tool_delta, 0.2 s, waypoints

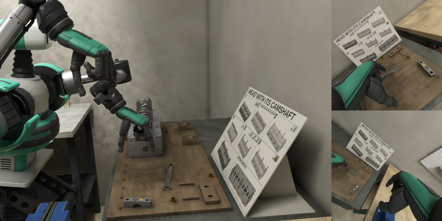R -160 126 681, 0 100 0, 100 0 7, 30, tips 15 16 125, 15 78 126, 6 44 74, -10 40 66, -22 39 59. L -107 365 922, -1 99 -12, -100 0 7, 62, tips 15 6 125, 15 -100 125, 6 -43 74, -10 -40 66, -22 -39 59. Base. Camera 1341, -1 26 97, 100 5 0

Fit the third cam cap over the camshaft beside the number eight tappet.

R500500500500500500501t500500500m500500500r500500500l500500500 L558493529500503502501i500500500m500500499r500500500l500500500
